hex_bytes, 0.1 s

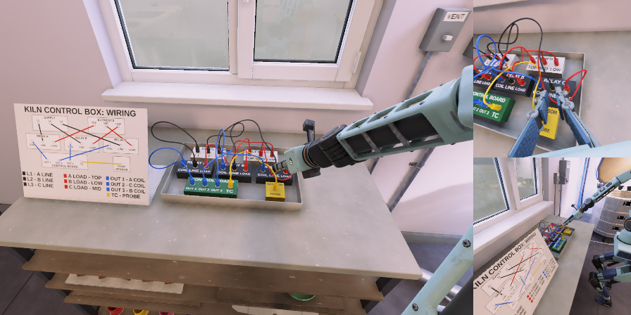R 147 487 552, -22 74 63, 94 0 34, 17. Base. Camera 588, 0 63 77, 100 0 0

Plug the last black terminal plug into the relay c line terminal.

8378187397F17C67FAE07800800800
